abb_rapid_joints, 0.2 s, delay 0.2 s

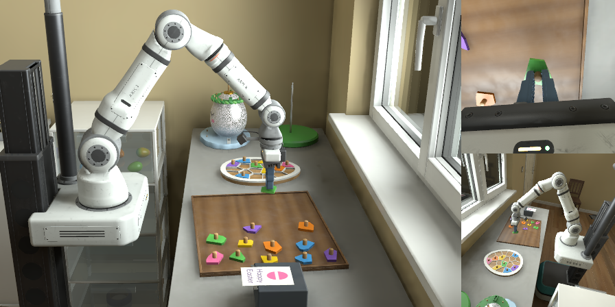R joints -6 28 110 0 43 4, 555 50 86, 0 0 -100, -4 100 0, 11. Torso joints 409. Camera 407 -1610 809, 2 94 -35, 100 -2 0
MoveAbsJ [-5.8,27.7,109.6,-0.2,42.8,3.7], vmax, fine, tool0;
g_MoveTo 10.7;
Set_torso [409.2];

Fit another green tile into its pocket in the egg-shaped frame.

MoveAbsJ [-16.8,28.7,107.9,-0.2,43.4,-18.0], vmax, fine, tool0;
g_MoveTo 0.0;
